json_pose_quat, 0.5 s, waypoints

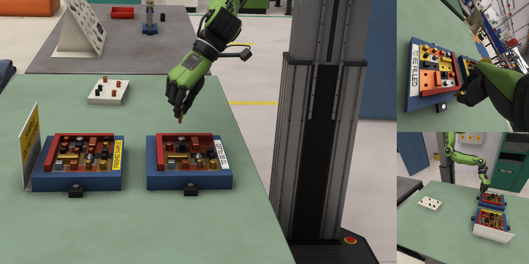R 470 -496 100, -16 -20 -97, 77 -64 0, 1, tips 15 34 124, 16 56 126, 7 44 63, -10 42 56. Base. Camera 1666 -526 558, -92 6 -39, 5 100 4
{"arm": {"position": [0.470, -0.496, 0.100], "rotation": [0.057, 0.898, 0.420, -0.116], "gripper": 0.001, "thumb": [0.015, 0.034, 0.124], "index": [0.016, 0.056, 0.126], "middle": [0.007, 0.044, 0.063], "ring": [-0.010, 0.042, 0.056]}, "base": [0.000, 0.000, 0.000]}

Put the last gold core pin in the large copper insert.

{"arm": {"position": [0.468, -0.497, 0.100], "rotation": [0.059, 0.898, 0.419, -0.116], "gripper": 0.000, "thumb": [0.016, 0.049, 0.120], "index": [0.019, 0.041, 0.120], "middle": [0.006, 0.044, 0.063]}, "base": [0.013, 0.001, 0.110]}
